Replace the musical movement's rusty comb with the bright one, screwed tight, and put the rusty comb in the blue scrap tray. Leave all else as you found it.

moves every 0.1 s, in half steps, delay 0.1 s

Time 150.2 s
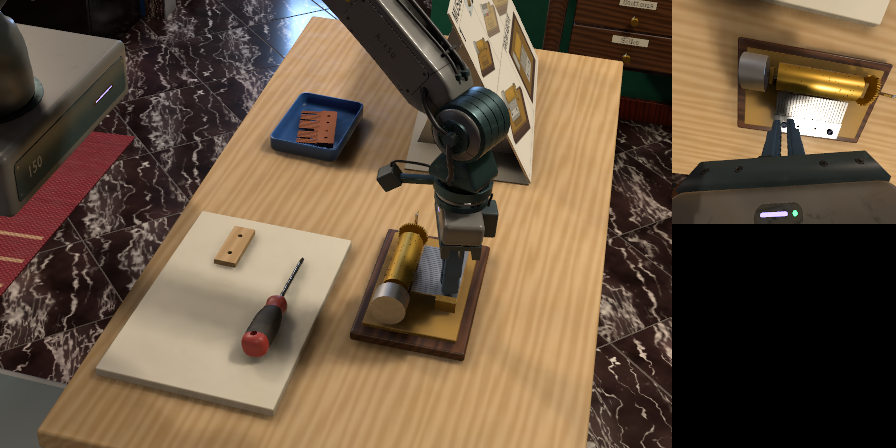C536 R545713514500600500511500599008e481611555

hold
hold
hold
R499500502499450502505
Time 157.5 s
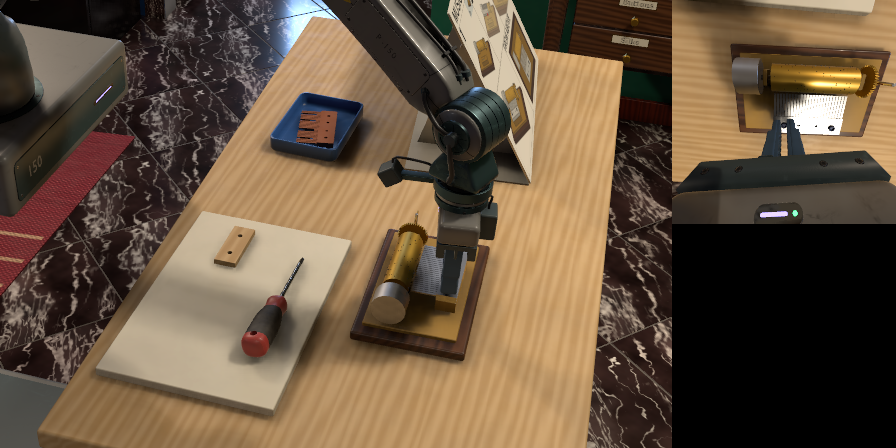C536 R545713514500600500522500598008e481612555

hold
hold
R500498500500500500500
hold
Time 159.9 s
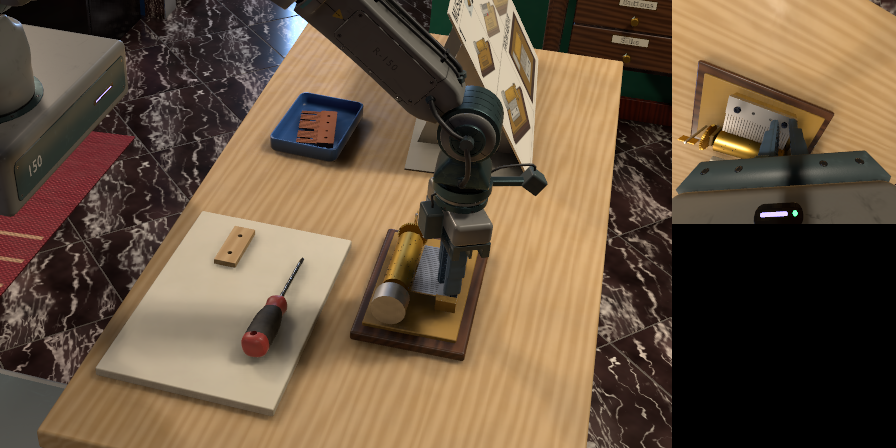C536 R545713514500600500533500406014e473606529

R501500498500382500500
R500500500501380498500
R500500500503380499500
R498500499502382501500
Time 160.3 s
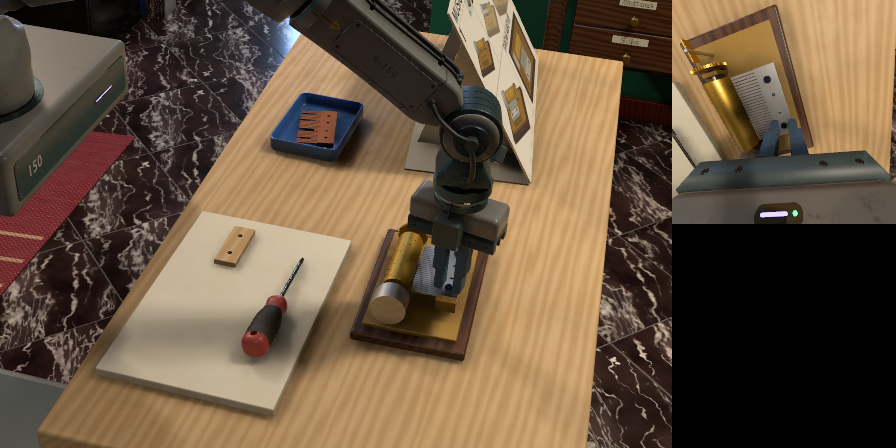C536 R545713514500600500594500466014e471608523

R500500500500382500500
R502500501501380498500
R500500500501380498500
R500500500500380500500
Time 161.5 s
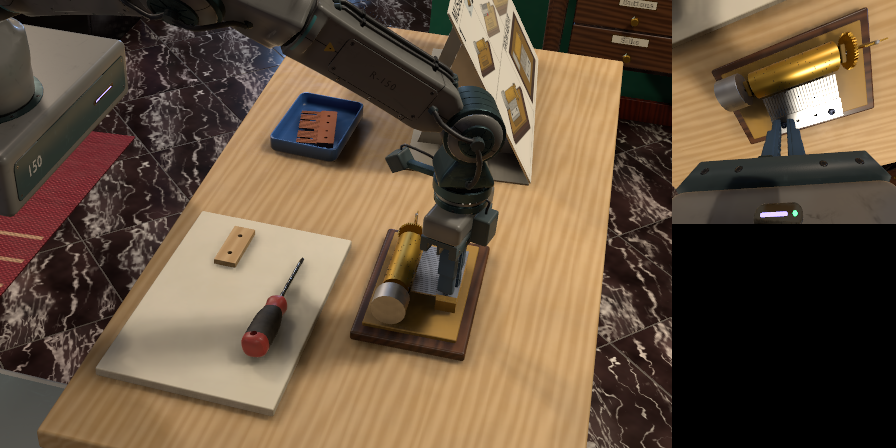C536 R545713513500600500547500588008e467613513

hold
R500500500500528500500e499502497
R500500500500574500500
R500500500500608500500
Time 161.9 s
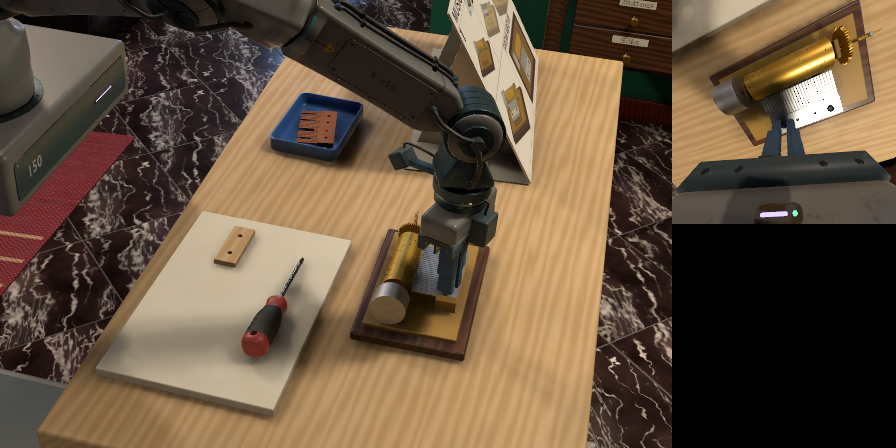C536 R545713513500600500560500580007e467613513

R500500500500618500500
R500500500500620500500
R500500500499620502500
R500500500497620501500
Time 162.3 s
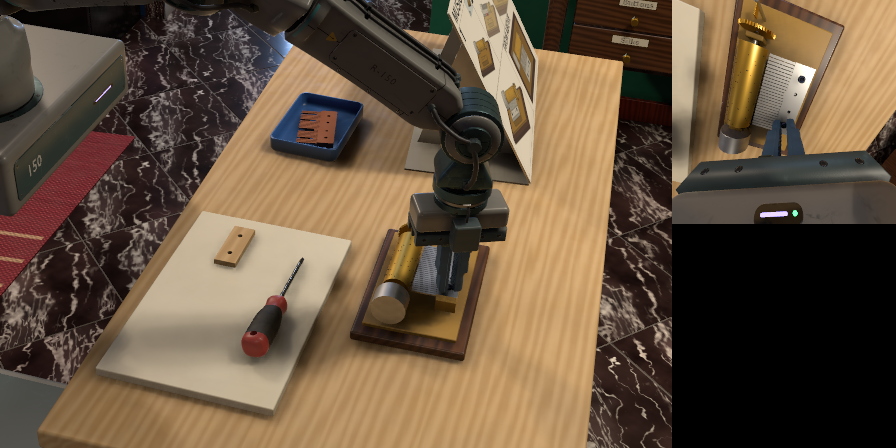C536 R545713514500600501600500506007e469610517

R500500500497620501500
R500500500499618502500
R500500500500618500500
R500500500498620499500
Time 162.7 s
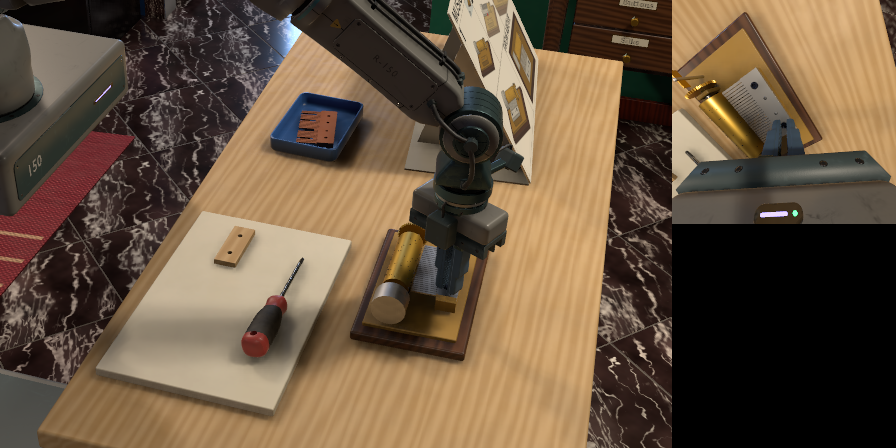C536 R545713514500600500568500426007e471608524

R500500500497620501500
R500500500499620502500
R500500500500620500500
R500500500498618499500
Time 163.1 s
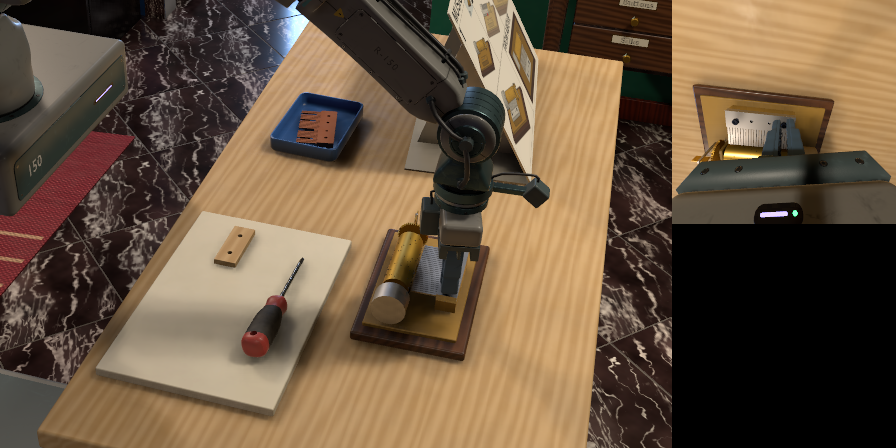C536 R545713514500600500485500401007e474606531

R500500500497618501500
R500500500499620502500
R500500500500620500500
R500500500498620499500
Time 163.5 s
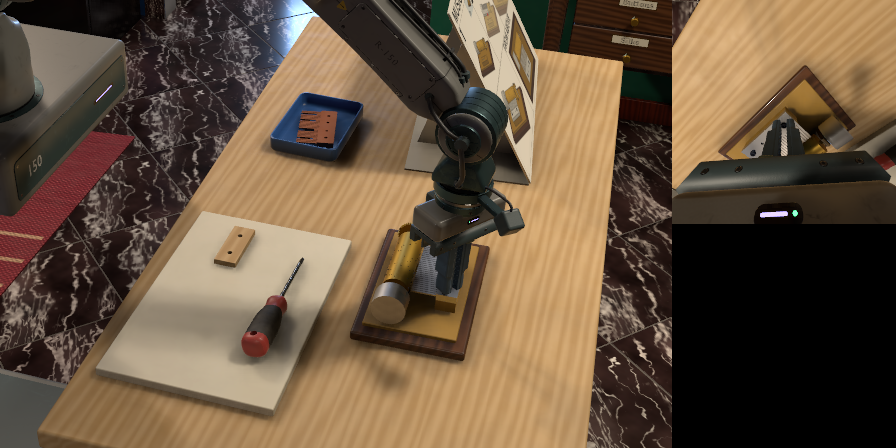C536 R545713514500600500414500449007e476606538

R500500500498620499500
R500500500497618501500
R500500500497618501500
R500500500498620499500
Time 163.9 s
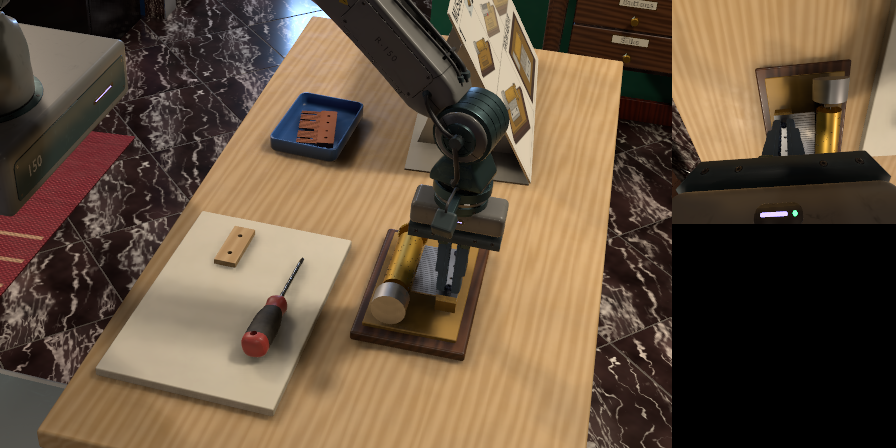C536 R545713514500600500406500534007e478607545

R500500500498620499500
R500500500500620500500
R500500500498620499500
R500498500498620499500
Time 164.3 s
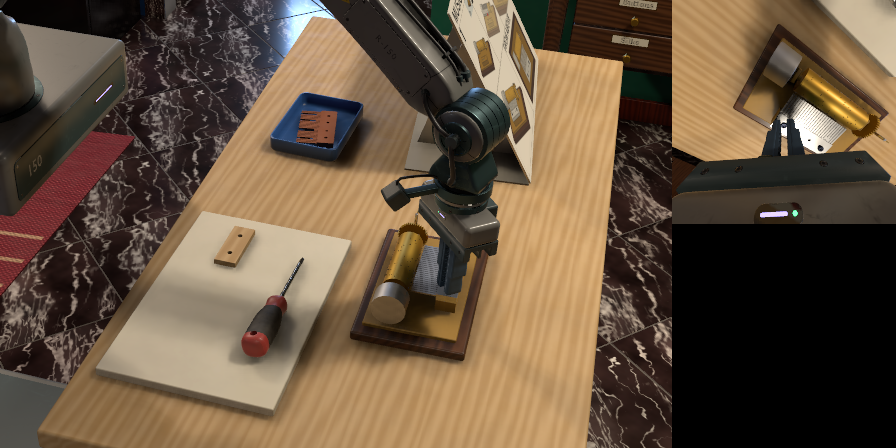C536 R545713514500600501468499595008e480609551

R500498500498618499500
R500500500500592500500
R500500500499546502500
hold
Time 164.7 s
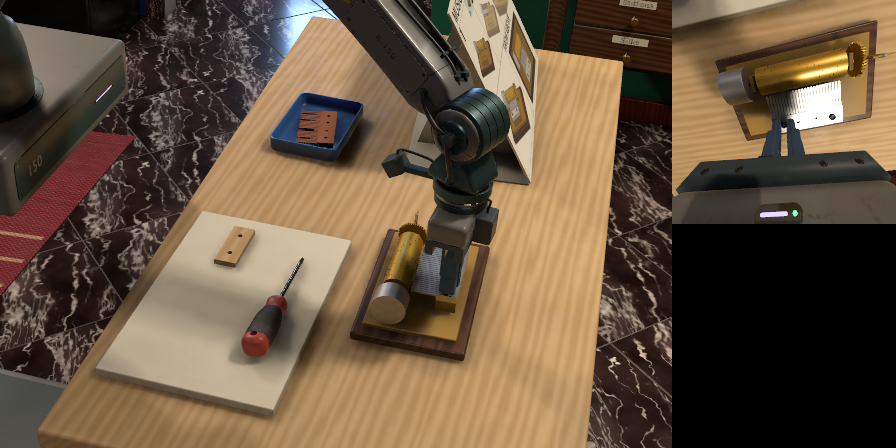C536 R545713514500600500540500592008e481612556

R500500500500502500500
hold
R500500500500500500508
hold
hold
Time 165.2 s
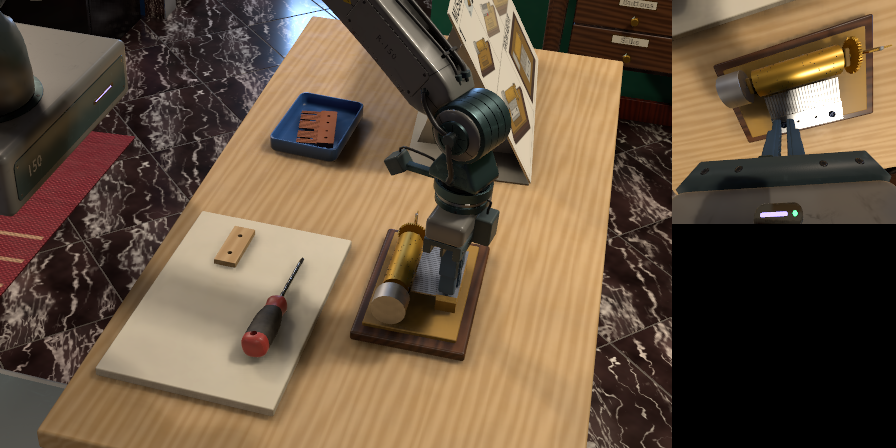C536 R545713514500600500542500591010e481613557

hold
R500492500500498500500
R499476502500492500500
R499472502500474500500
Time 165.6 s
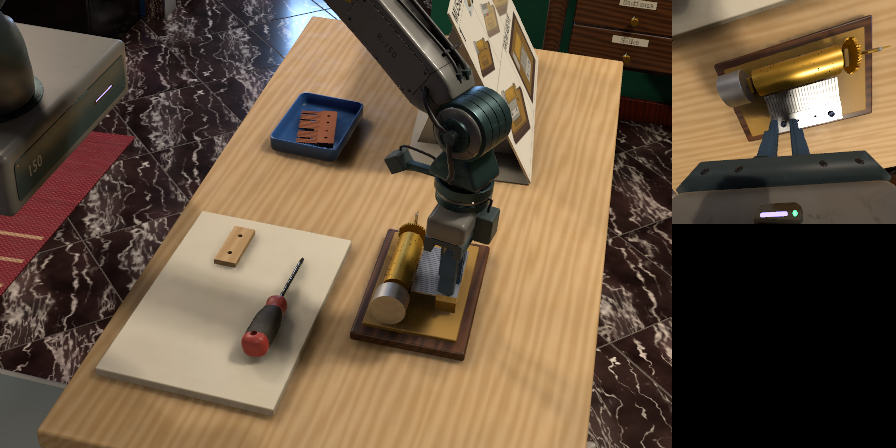C536 R545712514500600500540500592015e481612557

R500484504500446500500
R501498506500418500500
R502500508502400501500
R504498509502390501500
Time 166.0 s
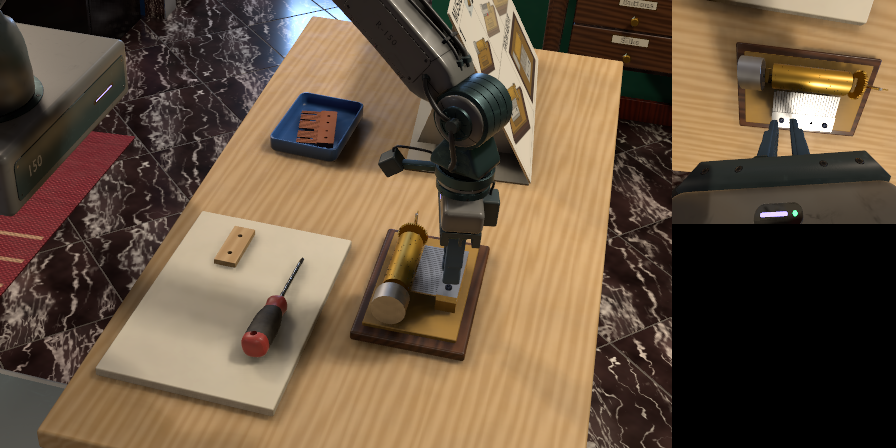C536 R545709515500600500495500600015e480608555

R503498511503386499500
R501500510503384499500
R502498508500384500500
R503500511500386500500
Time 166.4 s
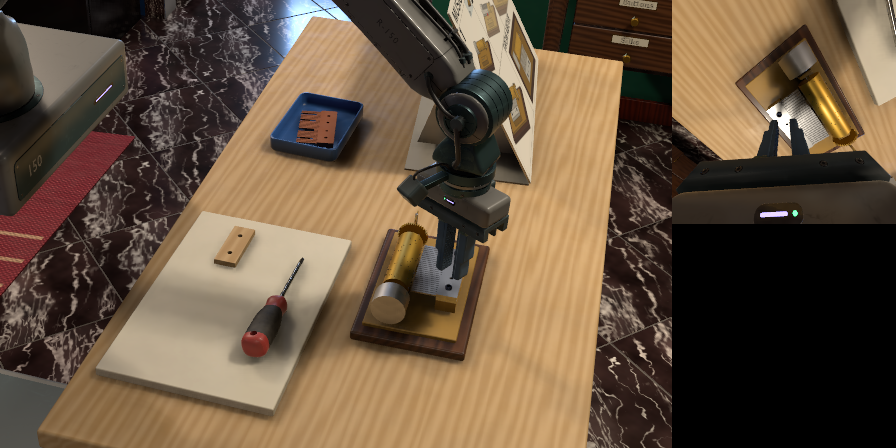C536 R546709517500600500422500562015e478605551

R503500511502386501500
R502500508502386501500
R502498508502386501500
R501498510502386501500
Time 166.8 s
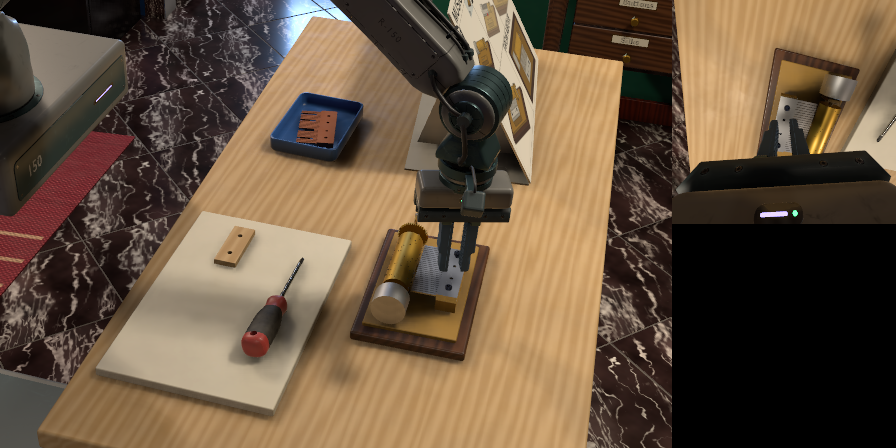C536 R546709519500600500402500483015e477604546

R503498511503384499500
R502500508501384498500
R502500508500386500500
R503500511502386501500
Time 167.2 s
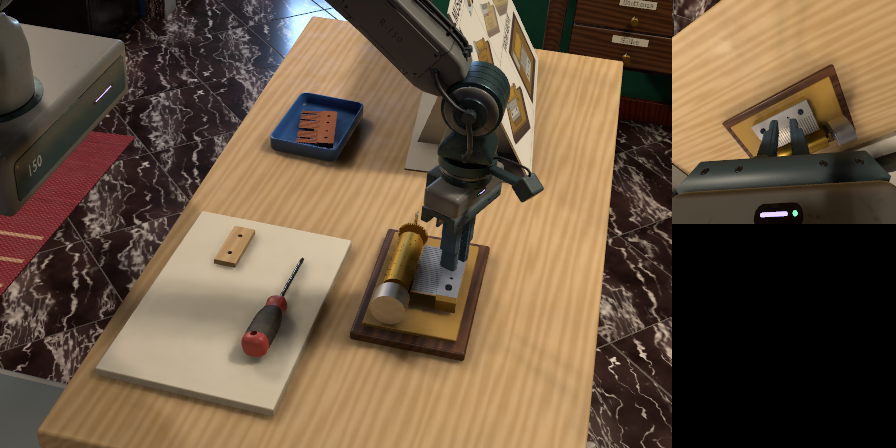C536 R547708521500600500449500414015e475603540

R503500511502386501500
R502500508500386500500
R501500510500386500500
R501500510502384501500
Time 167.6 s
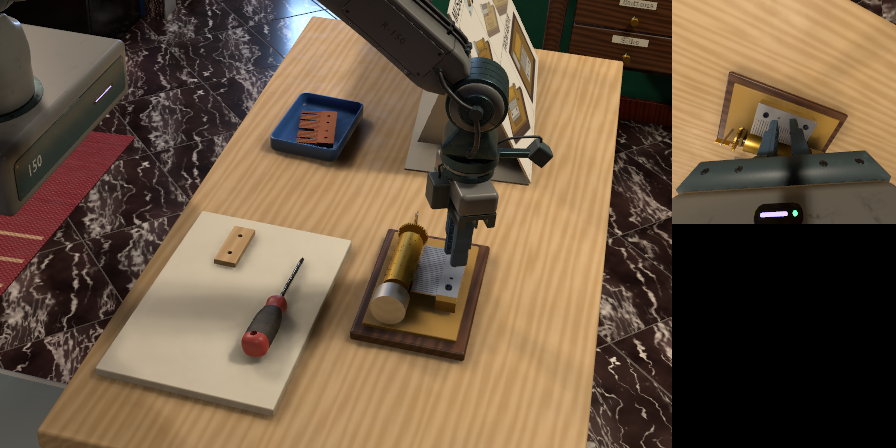C536 R547708523500600500531500405015e474603535

R503500511502384501500
R504498509503386499500
R502498508501386498500
R501500510500386500500
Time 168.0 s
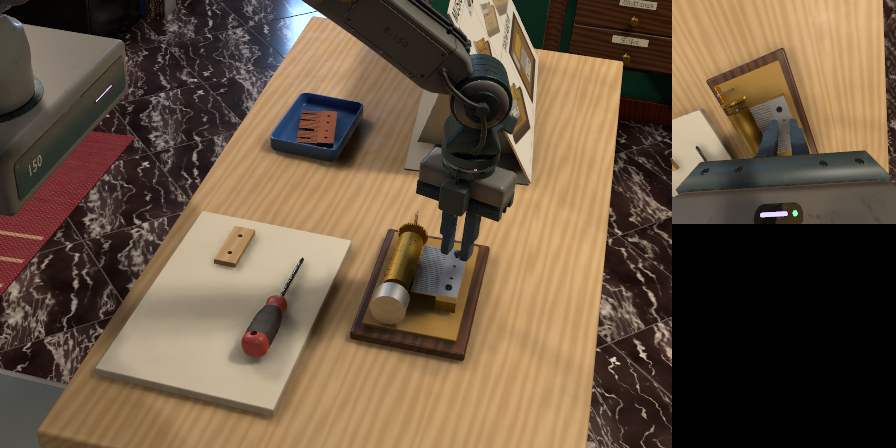C536 R548708525500600500592500461015e473605529

R503500511500386500500
R504500509502386501500
R502498508502384501500
R501500510501384498500
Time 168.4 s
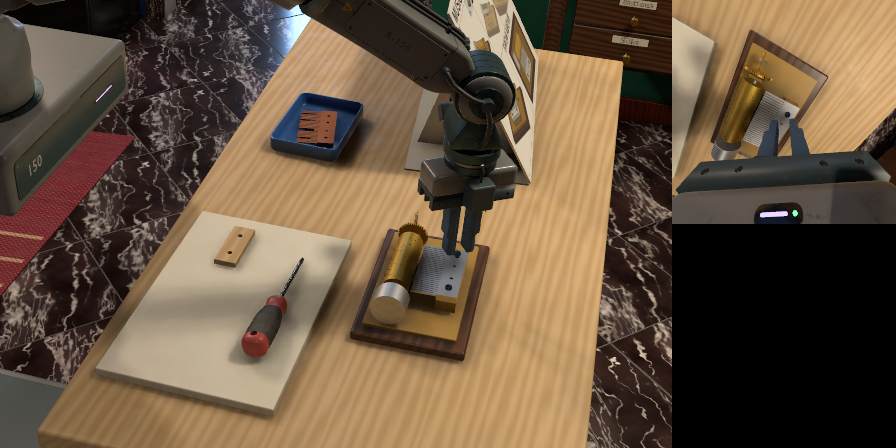C536 R548708527499600500590500543015e472607525

R503500511501386498500e492516474
R502498508500390500500
R502498508502398501500
R502502508502416501500
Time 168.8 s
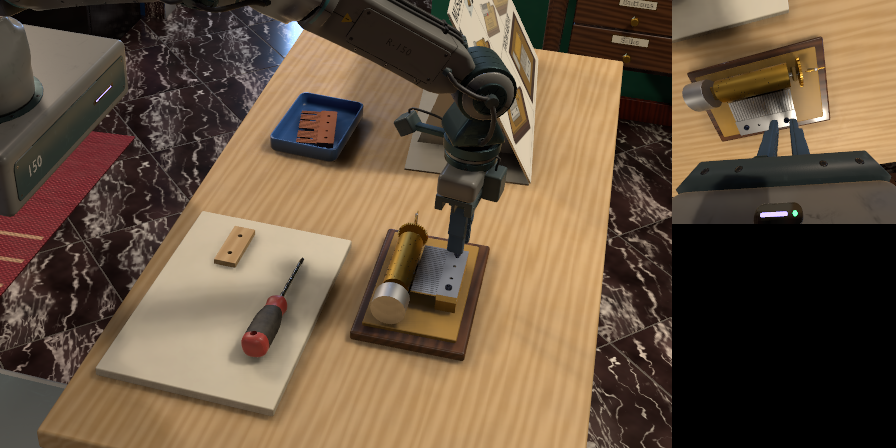C536 R549708529500600500529500596015e470610520

R501506506500440500500
R501508503500466500500
R499504502500486500500
R500500500
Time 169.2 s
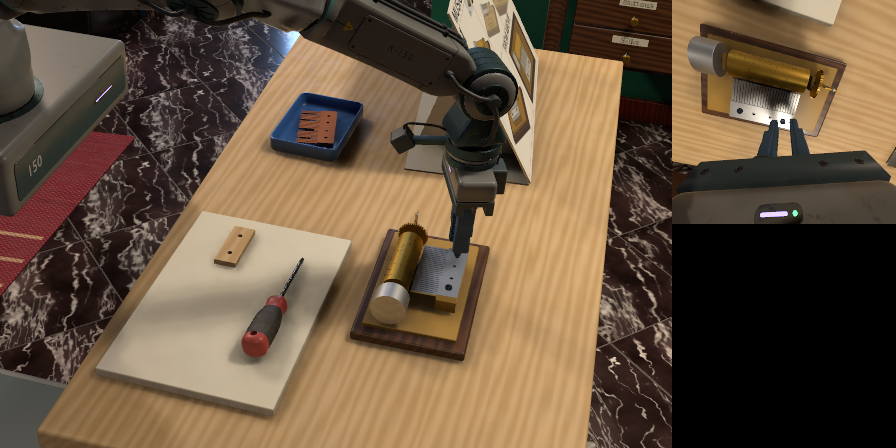C536 R549709530500600500490500600015e470613518

hold
hold
R499512497
R499522497
R501518498
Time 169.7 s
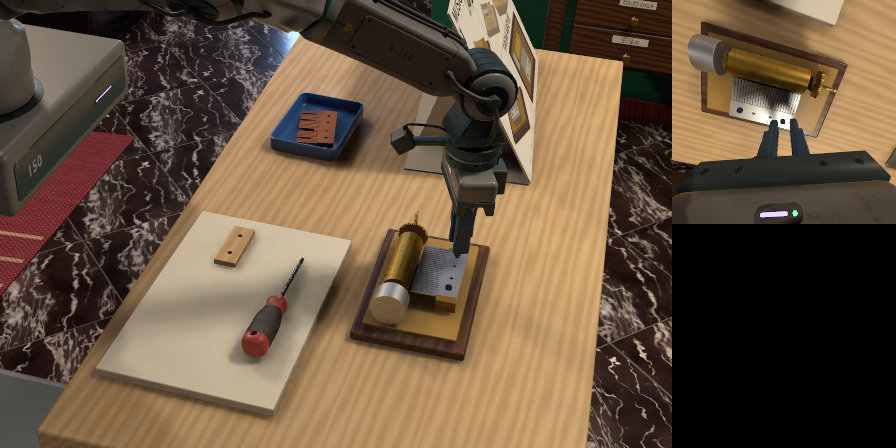C536 R549710530500600500490500600015e471614518

hold
hold
hold
R500500500501500498492
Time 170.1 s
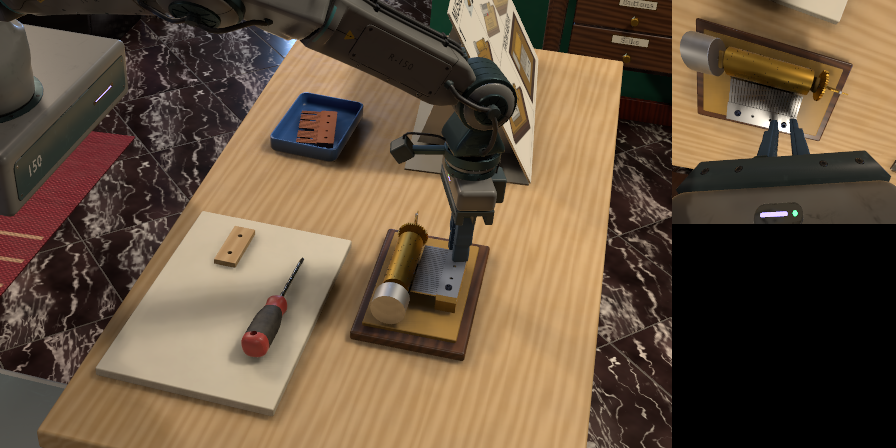C536 R549712530500600500490500600015e471615518

hold
hold
R497500501499500502497
hold
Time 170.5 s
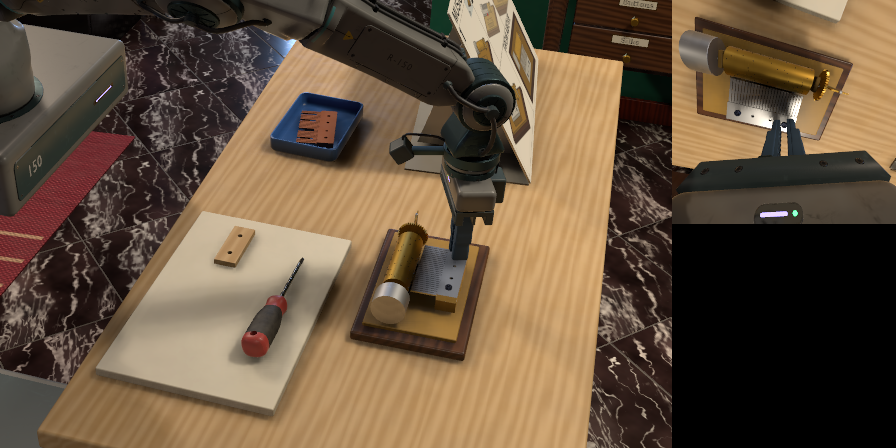C536 R549712530501600500490500600008e471615518

hold
R499500502500526500500
R499500502500574500500
R499500502500608500500
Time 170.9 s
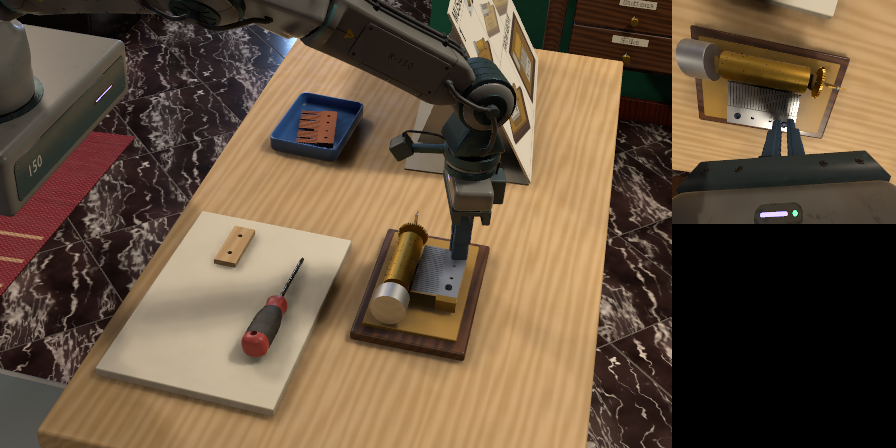C536 R549712530500600500505500600007e471614519

R499500502500620500500
R499500502500622500500
R499502502499620502500
R499502502499620502500
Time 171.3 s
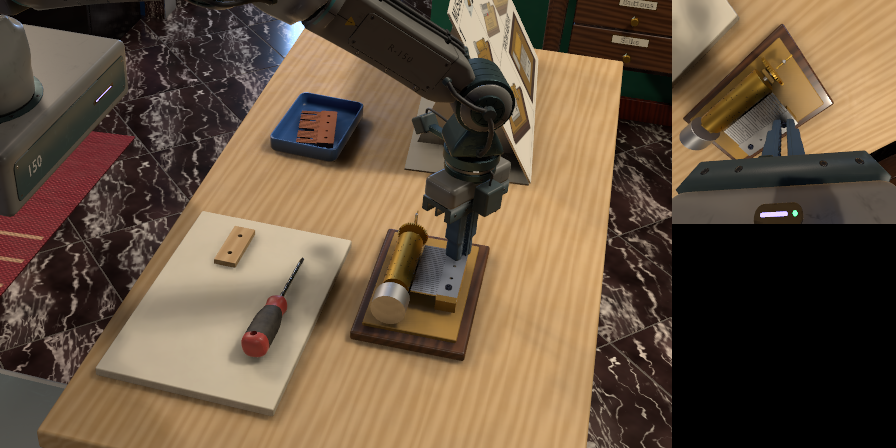C536 R549712530500600500580500560007e472611523

R499502502500620500500
R499502502498620499500e507490523
R499502502499620502500
R501502503499620502500
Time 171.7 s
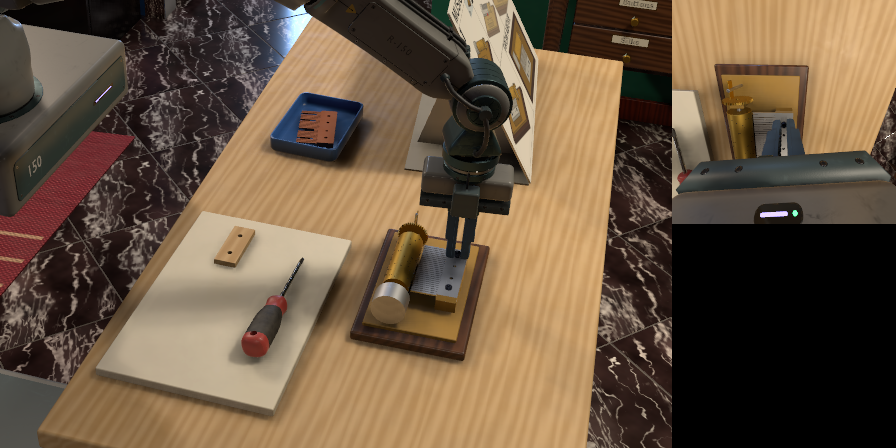C536 R549712530500600500597500475007e474608529

R501502503499620502500
R501502503498620499500
R502502501498620499500
R502502501500620500500
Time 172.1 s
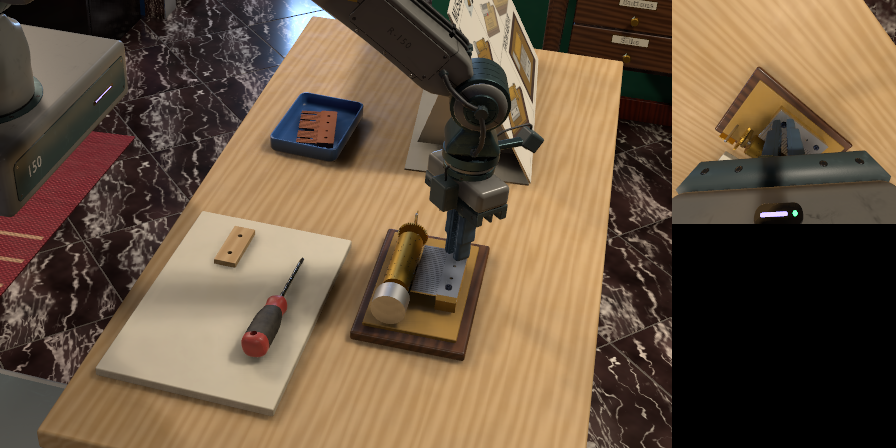C536 R549712530500600500542500409007e475606535

R502502501500620500500
R502502501498622499500
R502502501498622499500
R502502501500620500500
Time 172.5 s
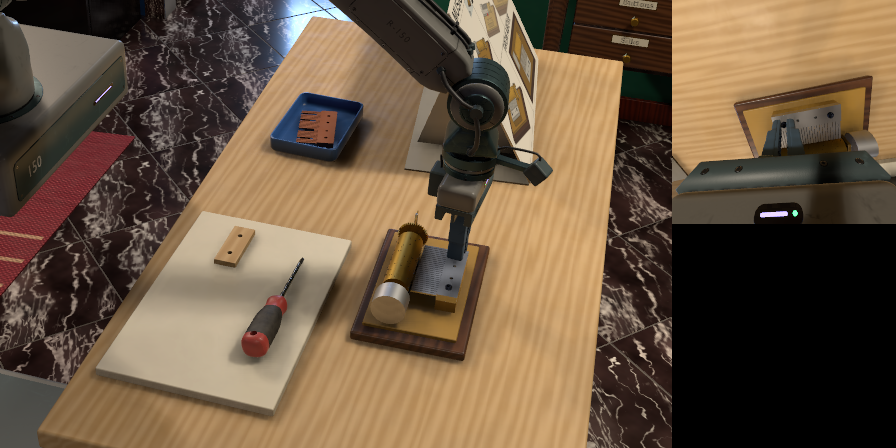C536 R549712530500600500455500411007e477605543

R502502501500620500500
R502502501498620499500
R500502500497620501500
R500502500500620500500
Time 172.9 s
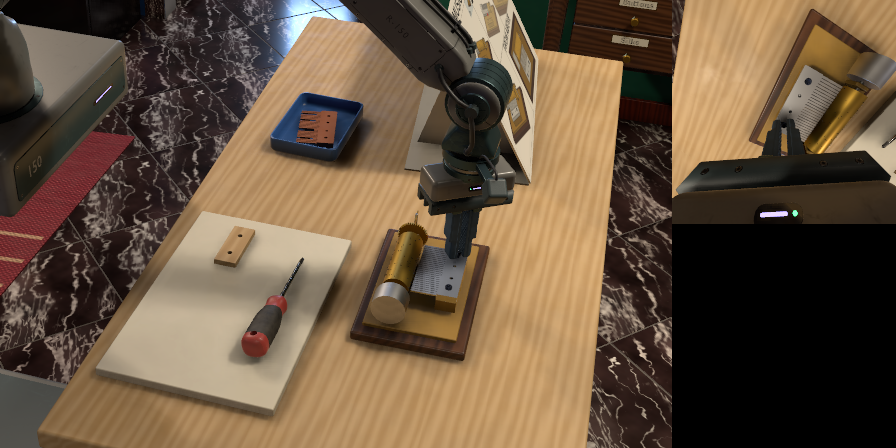C536 R549712530500600500402500479007e478605550

R500502500500620500500
R500502500498620499500
R500502500497620501500
R500502500499620502500
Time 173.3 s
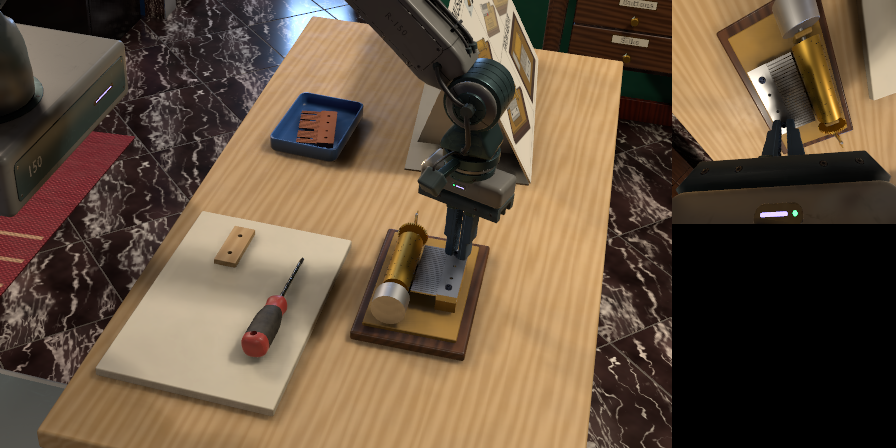C536 R549712530500600500422500563007e480607557

R500502500500620500500
R500502500498620499500
R500502500497620501500
R499502502497594501500
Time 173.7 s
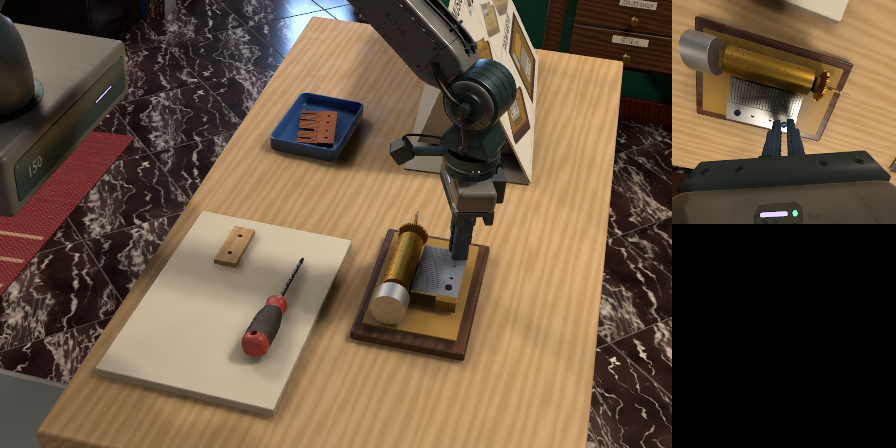C536 R549712530500600500500500600007e481610563

R499502502500546500500
R499502502500512500500
hold
hold
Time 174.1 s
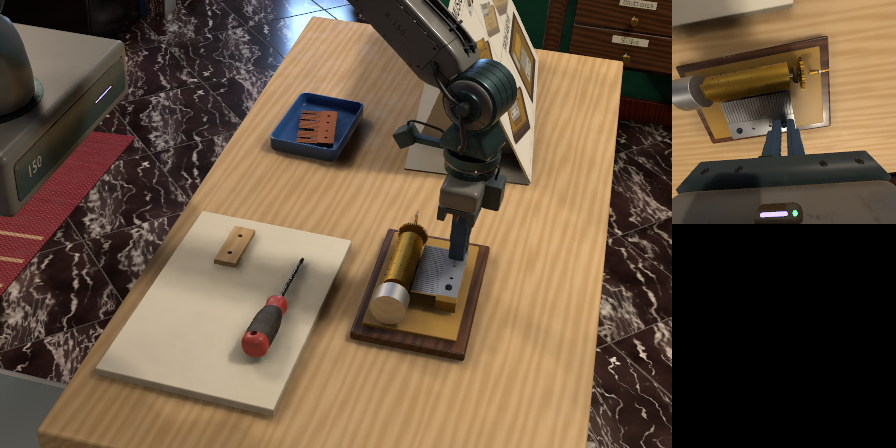C536 R549712530500600500532500595007e481612566

R499502502500448500506
R499502502502400501500
R497502501502380501500
R499500497502378501500
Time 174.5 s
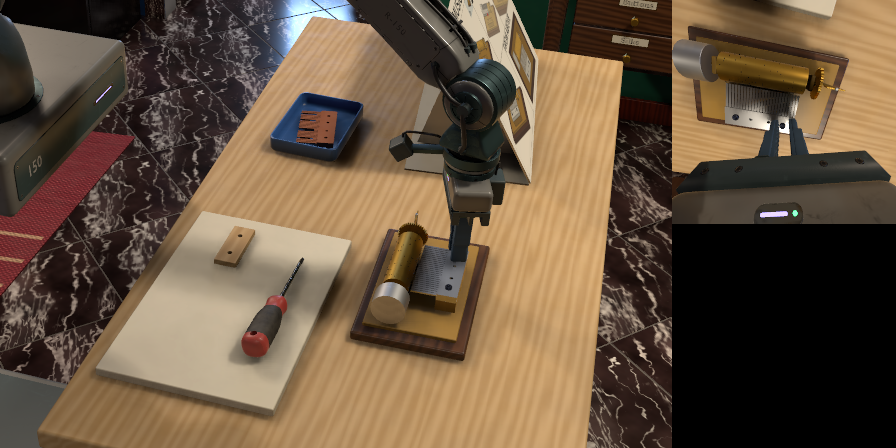C536 R549713531500600500486500599013e481610564

R501498498502378501500
R501498498502380501500
R500498500501380498500
R500500500501380498500
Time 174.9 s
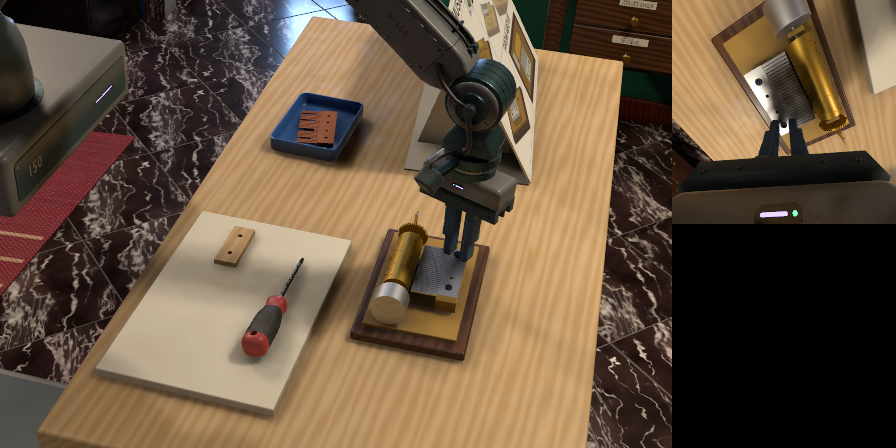C536 R549712530500600500414500551013e480608557

R500500500502380501500
R500500500502380501500
R500500500502380501500
R498500499500380500500
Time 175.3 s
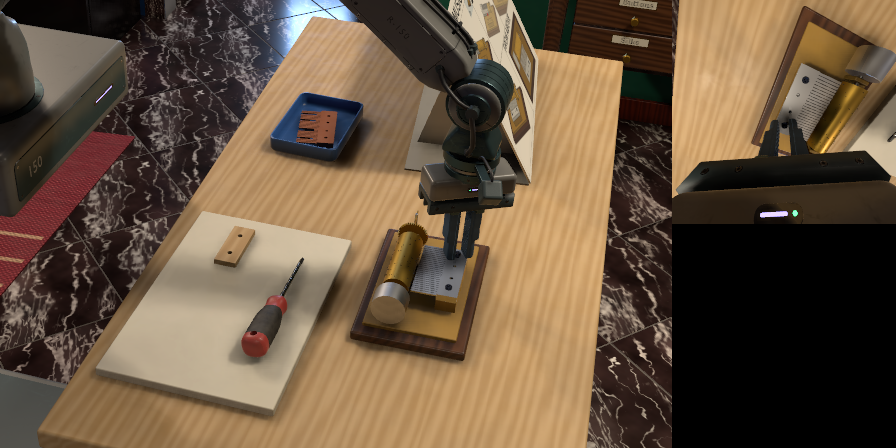C536 R549712530500600500406500465013e479606551

R498500499500380500500
R500500500502380501500
R500500500502380501500
R500500500502380501500
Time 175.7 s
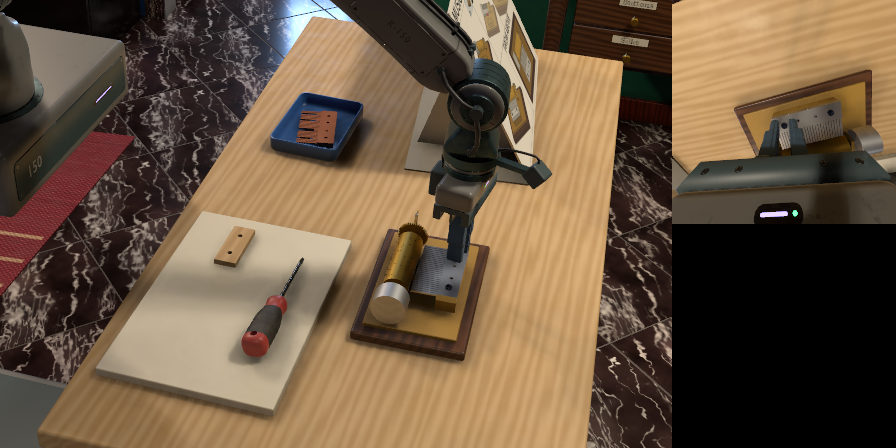C536 R549712530500600500469500405013e477605544

R500500500502380501500
R500500500500380500500
R500500500501380498500
R499500502503380499500
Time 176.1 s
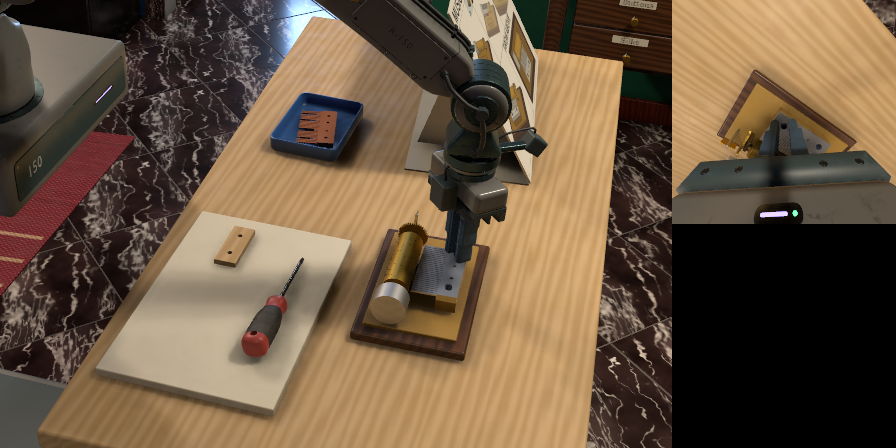C536 R549712530500600500554500416013e476606537

R498500499502380501500
R500500500500380500500
R500500500500380500500
R500500500500378500500
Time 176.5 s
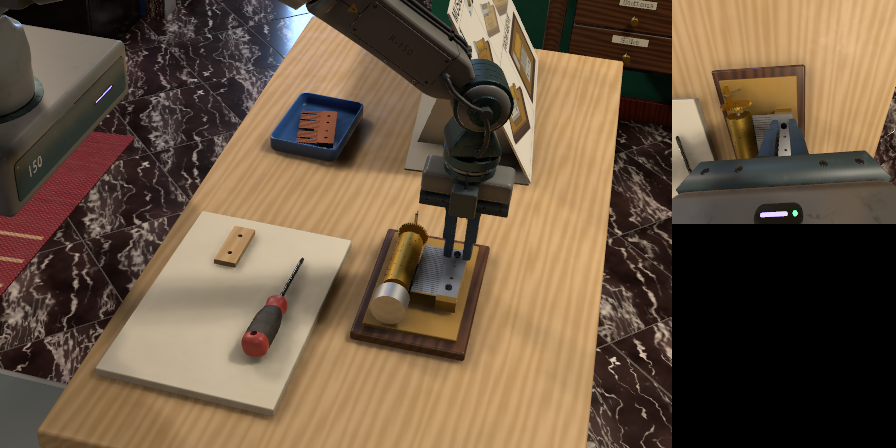C536 R549712530500600500599500490013e474608530

R500500500502380501500
R500500500503380499500
R500500500503380499500
R498498499500380500500
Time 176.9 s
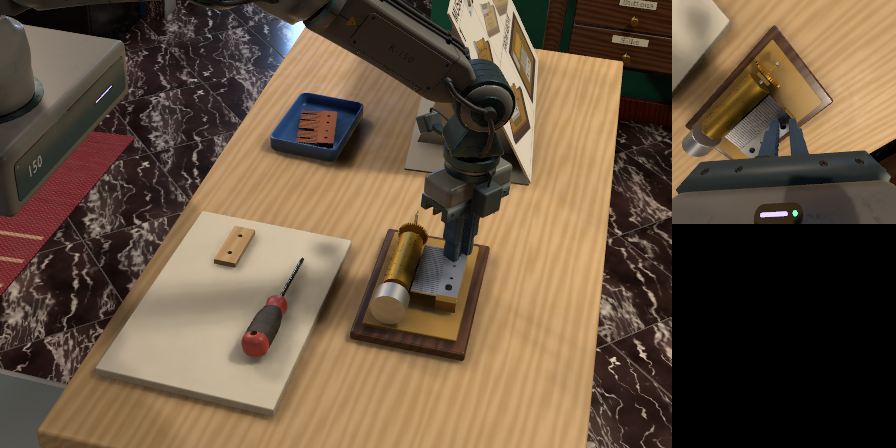C536 R549712530500600500570500571013e473611524

R500498500500380500500
R500500500502388501500e489520472
R500502500503430499500
R500500500501474498500
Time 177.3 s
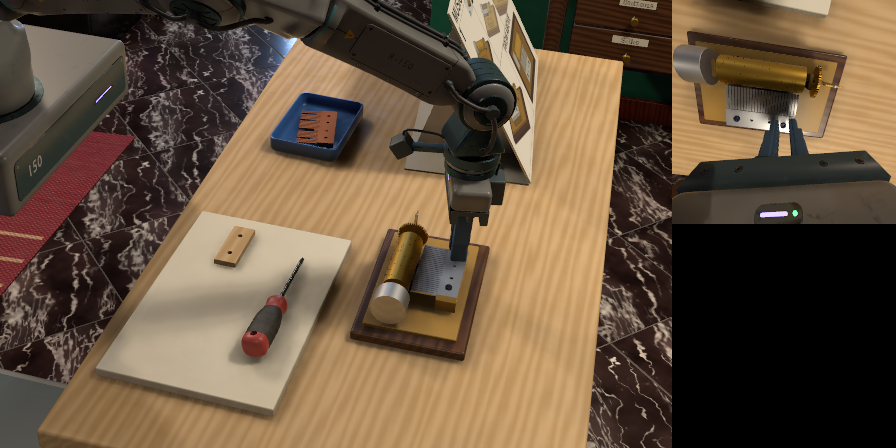C536 R549712530500600500495500600013e471615519

hold
R500500500
hold
hold
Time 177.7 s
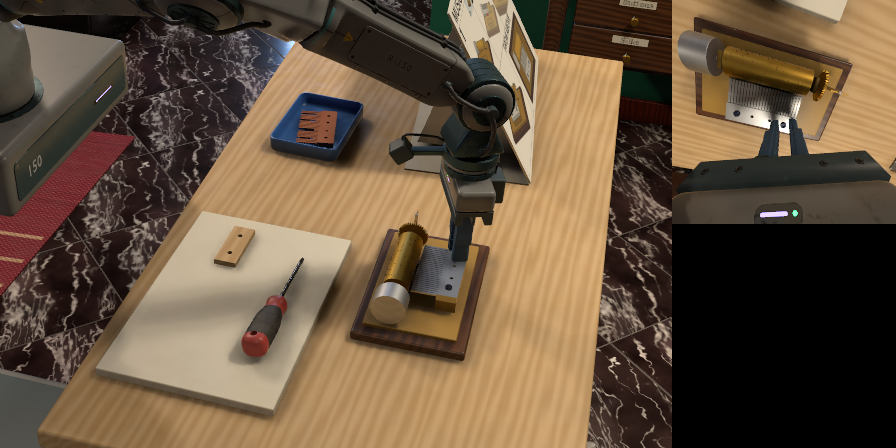C536 R549712530500600500490500599013e471615518

R500500500500500500494
hold
hold
R500500500500500500497
hold
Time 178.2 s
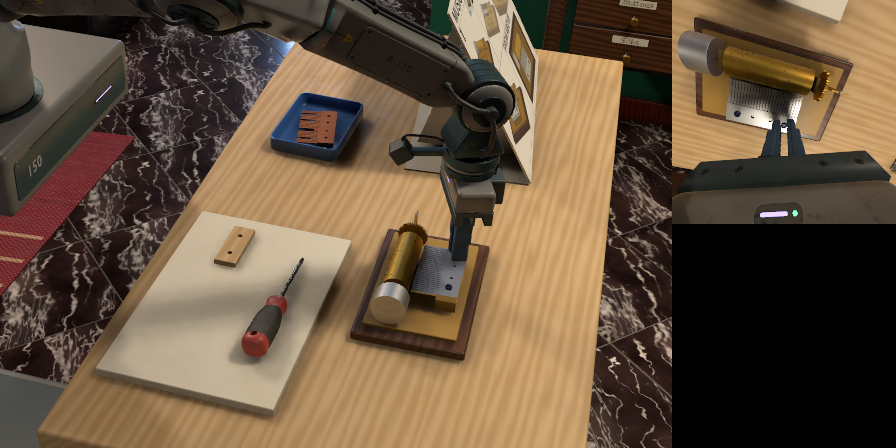C536 R549712530500600500490500600008e471615518

hold
R500500500500528500500
R500500500500574500500
R500500500499608502500
R499500502499618502500
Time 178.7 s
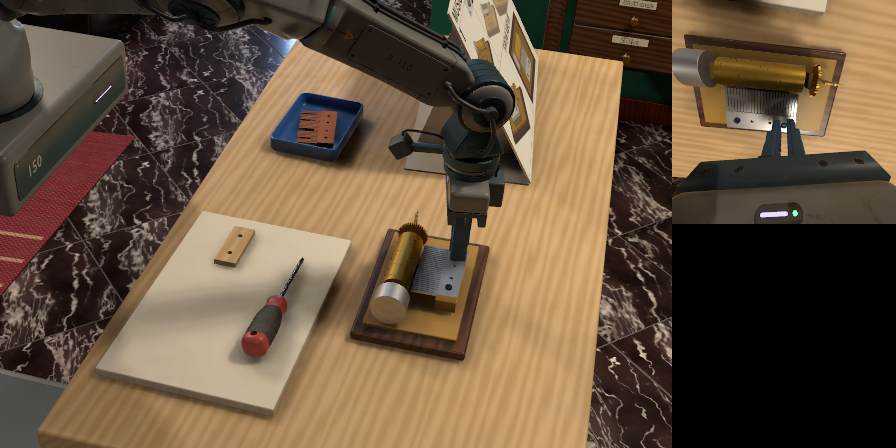C536 R549712530500600500515500599008e471614519

R499500502498620499500
R499500502498620499500
R499500502499620502500
R499500502499620502500
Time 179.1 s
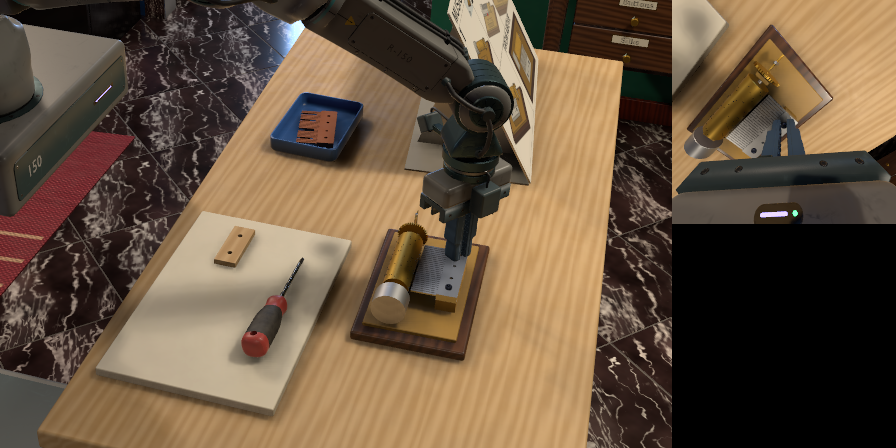C536 R549712530501600500586499551008e473610524

R500500500498620499500
R500500500498622499500
R500500500499620502500
R500500500499620502500
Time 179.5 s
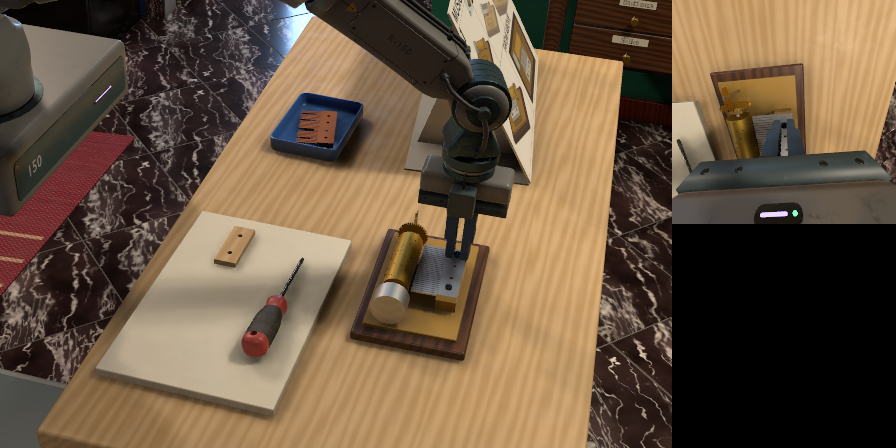C536 R549712530501600500594499465008e474607531

R500500500500620500500
R500500500498620499500
R500500500498620499500
R500500500499620502500
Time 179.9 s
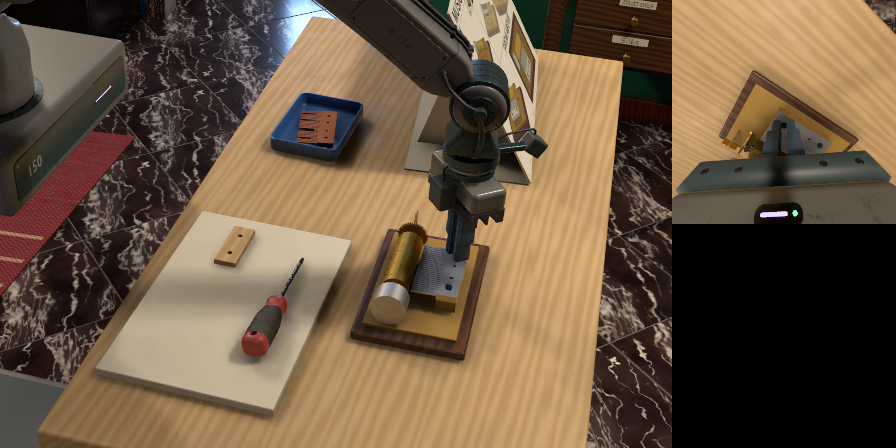C536 R549712530500600500531500405008e476606538

R500500500500620500500
R500500500498620499500
R500500500497620501500e507502528
R500500500499620502500
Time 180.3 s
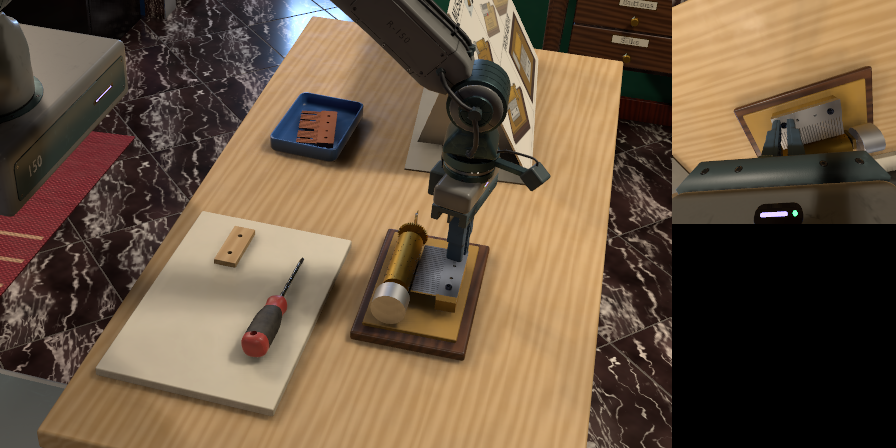C536 R549713530500600500446500416008e477605545

R500500500498620499500
R500500500498620499500
R500500500498620499500
R500500500498620499500
